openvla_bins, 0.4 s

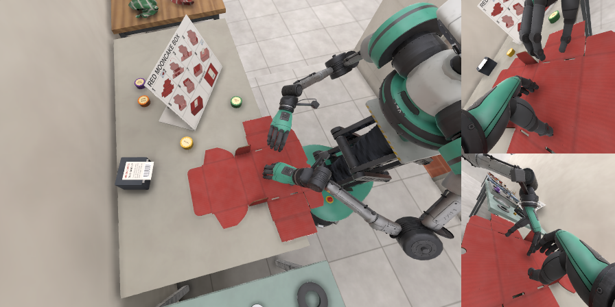R 200 -35 859, -15 82 55, -29 50 -82, 44, tips 15 17 124, 21 76 125, 4 77 125, -12 77 122, -28 79 109. L 201 94 857, 3 41 91, 82 51 -25, 92, tips 15 7 124, 21 -100 126, 4 -100 125, -12 -100 122, -27 -97 106. Base. Camera 1639, -3 -41 -91

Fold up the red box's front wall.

197 137 139 129 124 119 117 128 128 128 128 128 128 128 128 128 128 128 128 128 128 128 116 134 127 130 149 177 246 128 128 128 128 128 128 128 128 128 128 128 128 128 128 128 128 128 128
